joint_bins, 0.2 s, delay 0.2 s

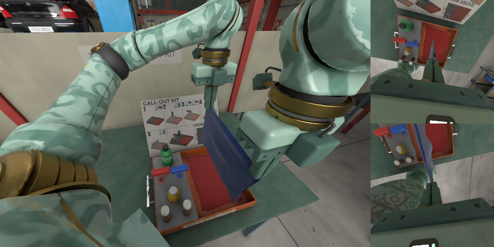R joints 132 8 -90 104 157 -105 74, 326 34 354, 0 -1 -100, 82 -57 0, 3. L joints 120 45 -85 101 160 -135 -17, 458 221 365, 0 -1 -100, 81 -59 0, 3. Torso joints 311. Base. Head 40 38. Camera 143 56 559, 60 51 -62, 64 -77 0

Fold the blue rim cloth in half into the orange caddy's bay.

115 109 122 121 108 141 130 10 107 146 135 139 108 135 113 10 128 128 128 128 128 128
